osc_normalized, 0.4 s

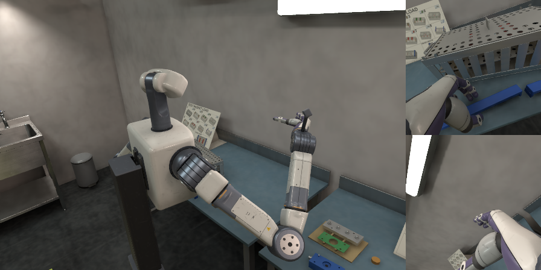R 534 -132 573, 3 100 6, 99 -3 -13, 96, tips 15 -12 123, 21 106 124, 4 106 125, -13 107 122, -28 104 102. L 223 683 41, 9 -34 -94, -96 -27 0, 34, tips 15 -22 125, 24 -72 126, 6 -71 125, -10 -40 66, -22 -39 59. Base. Camera -250 -949 1013, 40 82 -41, 88 -47 -9

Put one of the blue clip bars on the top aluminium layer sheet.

[0.000, 0.000, 0.000, 0.000, 0.000, 0.000, -1.00, 0.000, 0.000, 0.000, 0.000, 0.000, 0.000, 0.000, 0.000, 0.000, 0.000, 0.000, 0.000, 0.000, 0.000, 0.000, -0.001, 0.002, -0.035, 0.011, 0.011, -0.001, 0.32, -0.001, -0.021, 0.000, 0.000, 0.020, 0.000, 0.000, 0.016, 0.000, 0.000, 0.000, 0.000, 0.000, 0.000, 0.000, 0.000, 0.000, 0.000]
